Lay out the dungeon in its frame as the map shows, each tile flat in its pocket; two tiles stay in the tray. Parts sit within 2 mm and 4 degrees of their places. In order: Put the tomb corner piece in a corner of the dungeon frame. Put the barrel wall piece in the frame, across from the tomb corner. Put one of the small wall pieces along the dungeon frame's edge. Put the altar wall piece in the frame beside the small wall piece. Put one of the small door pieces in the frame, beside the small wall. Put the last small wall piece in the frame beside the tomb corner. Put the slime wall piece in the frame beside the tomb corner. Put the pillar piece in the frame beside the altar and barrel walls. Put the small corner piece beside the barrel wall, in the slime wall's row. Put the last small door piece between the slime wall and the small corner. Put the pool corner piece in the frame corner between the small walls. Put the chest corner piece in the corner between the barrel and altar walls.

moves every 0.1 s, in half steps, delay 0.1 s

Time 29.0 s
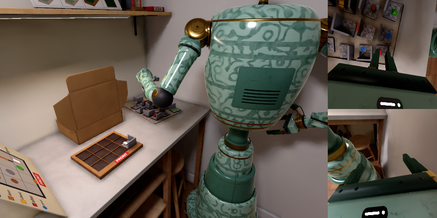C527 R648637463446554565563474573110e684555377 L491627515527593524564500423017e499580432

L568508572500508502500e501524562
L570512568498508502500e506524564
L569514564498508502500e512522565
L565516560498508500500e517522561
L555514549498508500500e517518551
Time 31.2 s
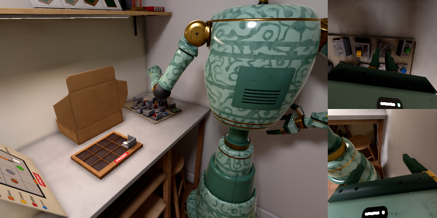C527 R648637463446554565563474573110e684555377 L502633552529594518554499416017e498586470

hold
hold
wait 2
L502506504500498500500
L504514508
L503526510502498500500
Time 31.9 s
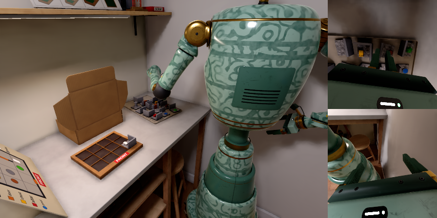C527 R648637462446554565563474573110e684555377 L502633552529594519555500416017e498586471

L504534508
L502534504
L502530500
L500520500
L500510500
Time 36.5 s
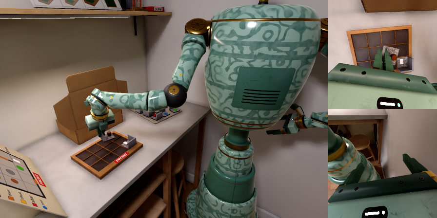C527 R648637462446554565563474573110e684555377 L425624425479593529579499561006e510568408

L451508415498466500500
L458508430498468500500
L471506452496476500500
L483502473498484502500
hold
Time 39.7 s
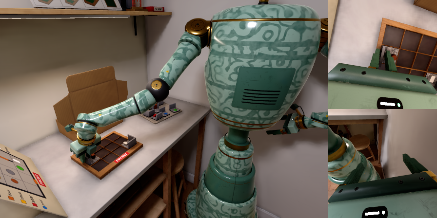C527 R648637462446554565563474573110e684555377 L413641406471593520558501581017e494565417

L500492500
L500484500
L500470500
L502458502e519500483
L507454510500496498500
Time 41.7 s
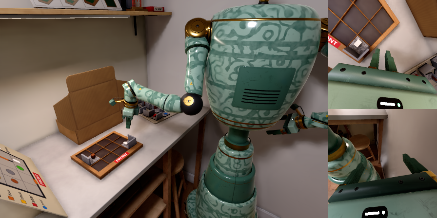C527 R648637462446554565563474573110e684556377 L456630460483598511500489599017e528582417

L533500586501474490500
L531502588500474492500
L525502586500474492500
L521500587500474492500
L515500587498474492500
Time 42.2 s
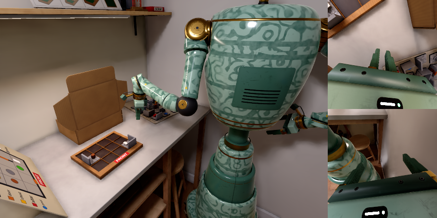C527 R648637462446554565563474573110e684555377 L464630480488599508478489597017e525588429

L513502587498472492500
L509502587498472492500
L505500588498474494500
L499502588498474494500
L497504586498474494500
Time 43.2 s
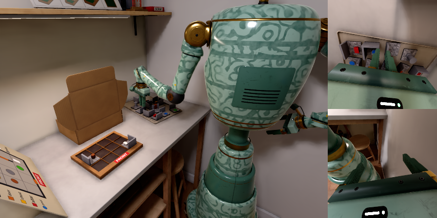C527 R648637463446554565563474573110e684555377 L466633524498600501434498575017e516593473

L499502516500490498500
L500500506
hold
hold
hold
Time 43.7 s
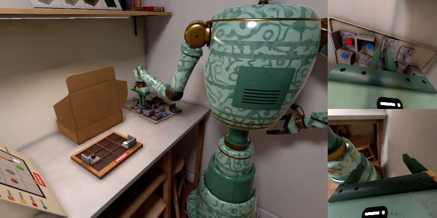C527 R648637463446554565563474573110e684555377 L466633529500600501428500569017e516592478

hold
L498506498
L496514494500498502500
L496526494
L498534496
L498536496
L498530498
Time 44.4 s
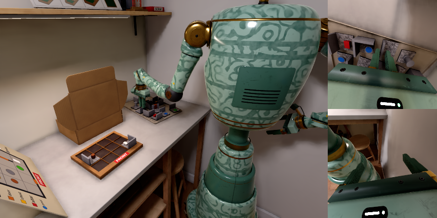C527 R648637462446554565563474573110e684555377 L465638528499600500427499569017e514593475

L500520500
L502510500
L502504500
hold
hold
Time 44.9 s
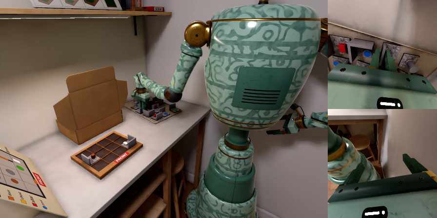C527 R648637463446554565563474573110e684555377 L465643528499600500427499569017e514593473

L500500500500500500484
hold
hold
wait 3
L500490500
L500478500
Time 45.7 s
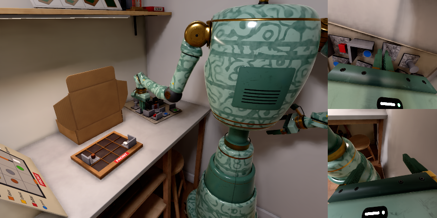C527 R648637463446554565563474573110e684555377 L465643528499600500427499569005e514593473

L500458500
L500442498e507500520
L500436496500506500500e509500523
L503442488498512500500e513500521
L507460474498524500500
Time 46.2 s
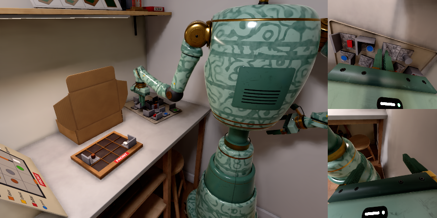C527 R648637463446554565563474573110e684555377 L465632527499600501429499570005e516593477

L510476459498532500500
L513490449500536498500
L513496443500538498500
L513500443498538500500e509508444
L513500443498538500500
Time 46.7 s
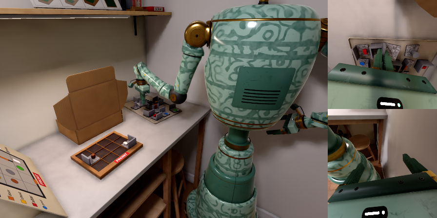C527 R648637463446554565563474573110e684555377 L468626517499600501451499587005e520595471

L513500443500538498500
L511500443500538498500e496498430
L509500444500538500500e483490417
L507498446500538500500e479482413
L507498448500538498500e481476417
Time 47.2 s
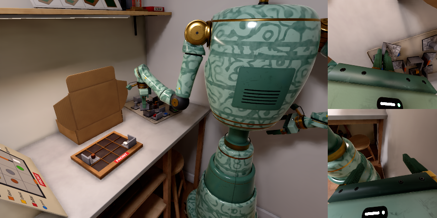C527 R648637463446554565563474573110e684556377 L471626502499600501484499599005e520595453

L505500448500536498500e480474423
L503500448500538498500e484472427
L499500450500538500500e495478442
L497498454500538500500e506482456
L497498454500538500500e510486465
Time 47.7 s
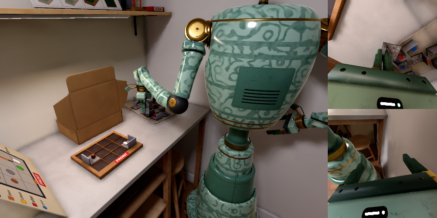C527 R648637462446554565563474573110e684555377 L472626488500600501519499598005e516588433

L492498456498536500500e510488468
L490500455498538500500e508488472
L486500457500538500500e505486474
L484500459500538500500e505488476
L480498461500538500500e501488480
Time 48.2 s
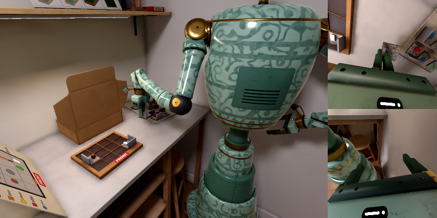C527 R648637462446554565563474573110e684555377 L469625475500600501554500584005e519584424

L480498463500538500500e497488482
L476500467500536500500e495488486
L474500466498536500500e493488488
L470498468500538500500e489488489
L468498470500538500500e486490491
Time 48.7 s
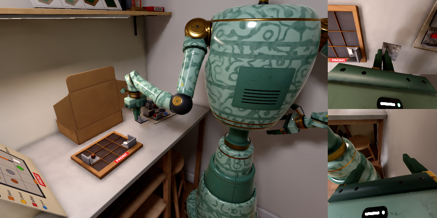C527 R648637462446554565563474573110e684555377 L464625467500600500577500564005e518582420

L466498470500538500500e484492495
L464498472500538500500
L459498474500538500500
L457498476500538500500
L455498475500538502500
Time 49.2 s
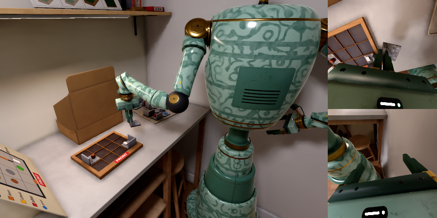C527 R648637462446554565563474573110e684555377 L453625459501600500595499530005e512578419

L455498477500538502500e474494507
L453498479500538500500e471494510
L449498481500538500500
L447498481498538502500
L447500481498538502500
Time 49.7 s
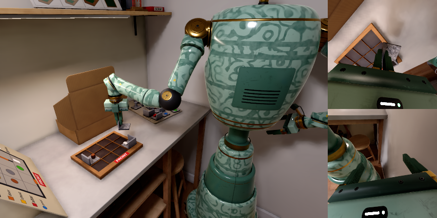C527 R648637462446554565563474573110e684555377 L442625454501600500600499499005e505576420

L445500481500538500500
L445500483500538500500
L445502483500538502500
L447506485500538502500e465488524
L453506485500536500500
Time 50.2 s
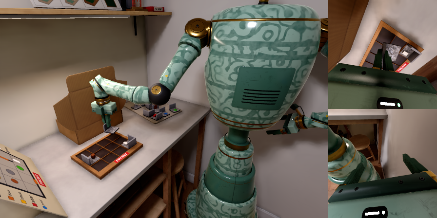C527 R648637462446554565563474573110e684555377 L427625449501600500594499465005e495572424

L461506490500534500500
L474506493500526502500
L486504495500516502500
L494500498
hold
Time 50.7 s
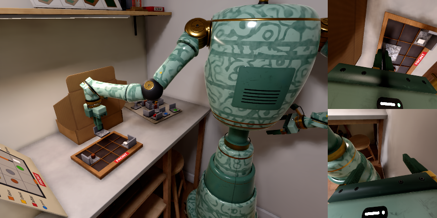C527 R648637462446554565563474573110e684555377 L418627446500600500581500442005e488569428

hold
hold
hold
L504504500
L506508500
L506518500502500500500
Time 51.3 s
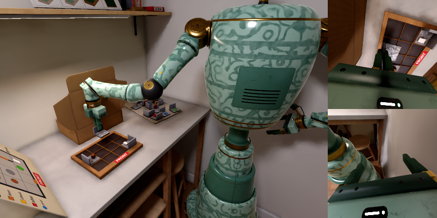C527 R648637462446554565563474573110e684555377 L418628446500600500581500441005e488569428

L504526502
L502534500
L500534500
L500534500
L502530502
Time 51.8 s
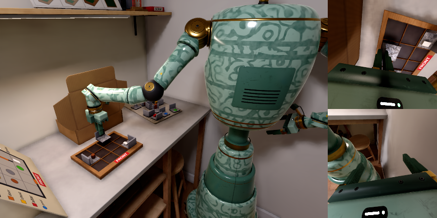C527 R648637462446554565563474573110e684555377 L419636446500600501581500441005e489571430

L500526500
L500520500
L500512500
L500506500
hold
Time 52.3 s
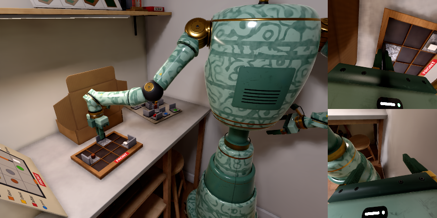C527 R648637462446554565563474573110e684555377 L419641446500600501581501441005e489572432

hold
hold
L500502500500500500511
hold
hold
hold
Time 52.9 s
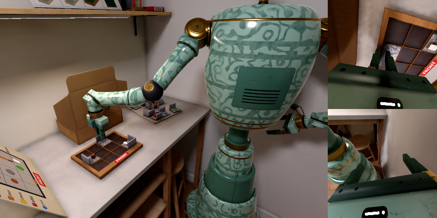C527 R648637463446554565563474573110e684555377 L419641446500600501581500441016e489572432

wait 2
L500492500
L500480500
L502464500
L504452502e507498486
L515454513502502498500
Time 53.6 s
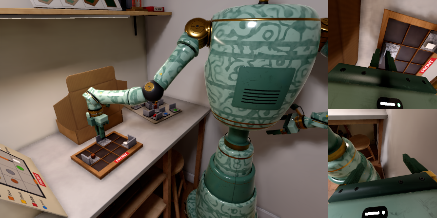C527 R648637462446554565563474573110e684555377 L419637446500600501581501441016e489571430

L531464526504502496500
L552480541504502494500
L569492556506502492500
L582500567508504492500
L588502571508504492500e546528495
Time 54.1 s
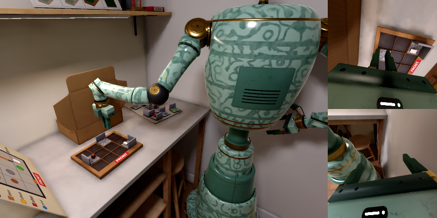C527 R648637462446554565563474573110e684555377 L429630454503600504580500440016e495574426

L590504573508502492500e544528498
L590504573509502490500e540524500
L590504573509504490500e536520502
L590502573508504492500e536520504
L590502573508502492500e534520506
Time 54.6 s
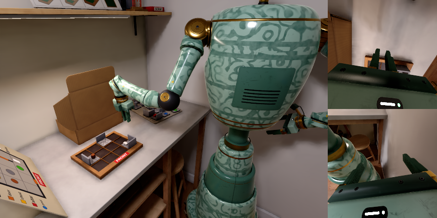C527 R648637462446554565563474573110e684555377 L452630473509599511578500438016e507581426

L590504573509502490500e533520512
L590504573509504490500e533520516
L588506571508504492500e535522518
L588508569508504492500e537524522
L582508567508502492500e537522526
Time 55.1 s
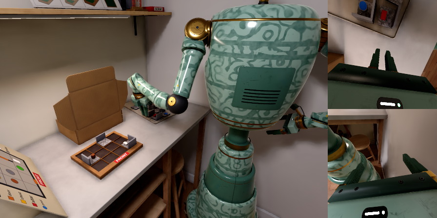C527 R648637462446554565563474573110e684555377 L475631491515597517577499436016e516586429

L573510560508502492500e535520524
L557508547508502494500e531516522
L538506532506502494500
L521504517504502496500
L510502507
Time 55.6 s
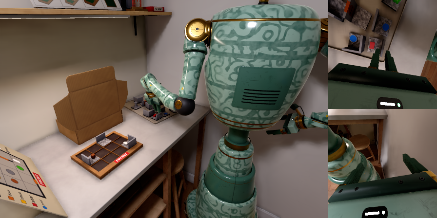C527 R648637463446554565563474573110e684555377 L493633505521595523575500434016e524591435

hold
hold
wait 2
L502506504
L504512508502498500500
L504524508
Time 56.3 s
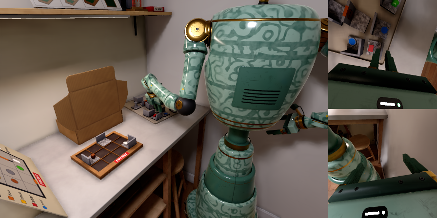C527 R648637462446554565563474573110e684555377 L493634506521595524575500434016e525591435

L504532504
L504532502
L502528500
L500518500e516504507
L500510500e512504507
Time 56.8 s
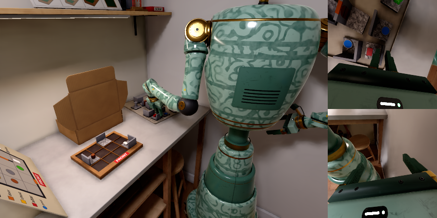C527 R648637463446554565563474573110e684555377 L494641507521595525575500434016e528592437

hold
L498502500500498502500
L498500500500498502484
L500498500500500500500
hold
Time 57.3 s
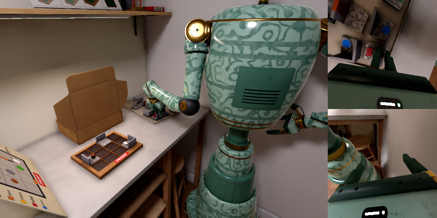C527 R648637462446554565563474573110e684555377 L494643507520595525576501435006e530593438

hold
L500500500
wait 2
L500490500
L500476500
L500456500
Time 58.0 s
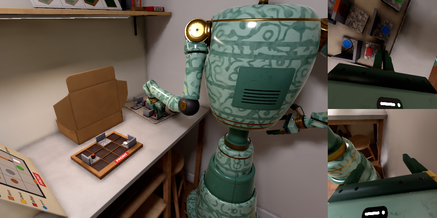C527 R648637463446554565563474573110e684555377 L494641507521595525576501435006e529593438

L500440500500498500500
L496438498500494500500e477492487
L490444493500486500500e481492487
L481462487500476498500e493492486
L471480480500468498500e505494486
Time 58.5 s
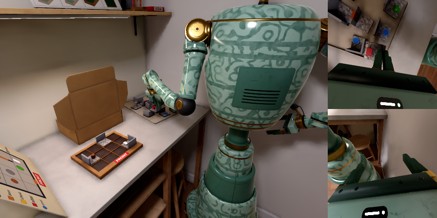C527 R648637463446554565563474573110e684555377 L493627506518595526580501441006e525591434

L465492476500462500500
L464496472500460502500
L462500470500462500500
L462500470500462500500
L462500470500460500500e518502497
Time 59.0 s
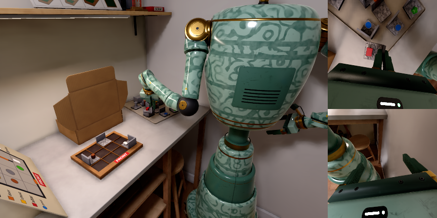C527 R648637463446554565563474573110e684555377 L483626499509595531596500471006e527589431

L464498472500462502500e518504501
L464498472500462502500e514502501
L462500470500462500500e510500501
L460500470500460500500
L462500470498462500500
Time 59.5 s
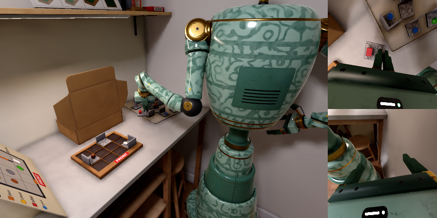C527 R648637462446554565563474573110e684555377 L472626491496594533599500510006e531590430

L464498470498462500500
L462498470500462500500
L462498468500460502500e506504508
L462500468500460502500e505506512
L464500470500462500500e499504510
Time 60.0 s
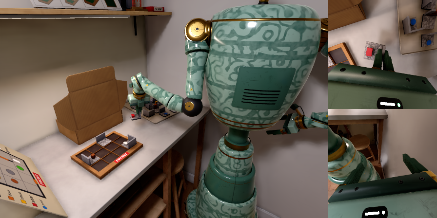C527 R648637462446554565563474573110e684555377 L462625482485595529590500544006e532590431

L462498470498462500500e496504508
L462498468498462500500
L462500468500462500500
L464498468500462502500
L464498468500460502500
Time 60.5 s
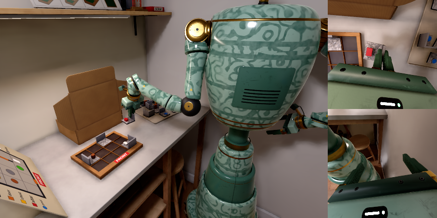C527 R648637462446554565563474573110e684555377 L452625474477595522569500572006e530591433

L464498468500462500500
L464498468500462500500e485506517
L462498468498462500500e485506521
L464498468498460500500
L464498466498460502500
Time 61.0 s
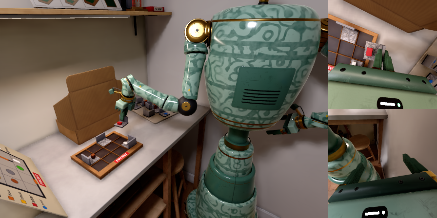C527 R648637463446554565563474573110e684555377 L443625465471595513539500592006e525592437

L464500466500462502500
L464500466500462500500
L464498466500462500500
L466498468498462500500
L466498468498462502500
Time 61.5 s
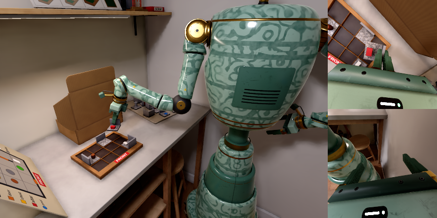C527 R648637462446554565563474573110e684555377 L433625456469595502505500600006e519592441

L466498468500462502500
L466498466500462500500
L466496466500462500500
L466498466498460502500
L466498468498460502500
